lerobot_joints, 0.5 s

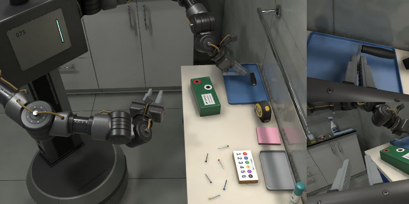R joints 73 -6 -81 45 -46 62 -141, 513 193 148, -51 86 -5, 86 51 -3, 28. L joints 86 68 -102 96 -44 -47 -34, 613 595 63, 63 46 -63, 65 -76 8, 5. Torso joints 649. Camera 1206 -396 961, -56 47 -68, 69 73 -7
{"right_j1.pos": 73.4, "right_j2.pos": -5.6, "right_j3.pos": -80.6, "right_j4.pos": 44.8, "right_j5.pos": -46.1, "right_j6.pos": 61.7, "right_j7.pos": -141.3, "right_grip.pos": 26, "left_j1.pos": 85.9, "left_j2.pos": 67.9, "left_j3.pos": -102.1, "left_j4.pos": 96.0, "left_j5.pos": -44.4, "left_j6.pos": -47.5, "left_j7.pos": -33.6, "left_grip.pos": 5, "t1.pos": 649.1}

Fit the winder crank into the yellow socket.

{"right_j1.pos": 73.4, "right_j2.pos": -5.5, "right_j3.pos": -80.5, "right_j4.pos": 44.9, "right_j5.pos": -46.2, "right_j6.pos": 61.6, "right_j7.pos": -141.3, "right_grip.pos": 26, "left_j1.pos": 83.3, "left_j2.pos": 78.3, "left_j3.pos": -102.8, "left_j4.pos": 113.4, "left_j5.pos": -18.1, "left_j6.pos": -45.2, "left_j7.pos": -57.4, "left_grip.pos": 0, "t1.pos": 649.1}
